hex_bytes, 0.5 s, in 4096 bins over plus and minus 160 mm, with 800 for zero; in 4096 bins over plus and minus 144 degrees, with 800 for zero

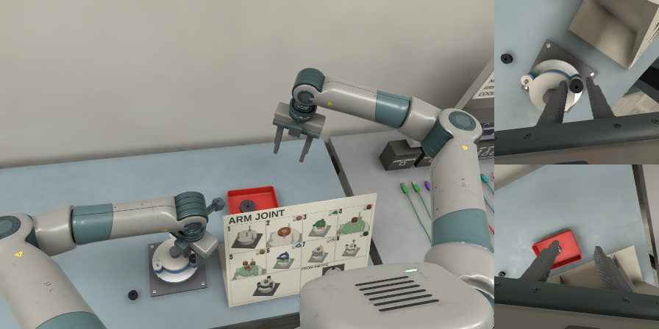R 202 851 675, 0 100 0, 94 0 -33, 68. L -59 968 386, 0 100 -1, 80 -1 -60, 37. Base. Camera 1079, 7 80 59, 100 -9 0

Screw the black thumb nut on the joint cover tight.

8008008008008008007708028007FF8017FF497B68800800800
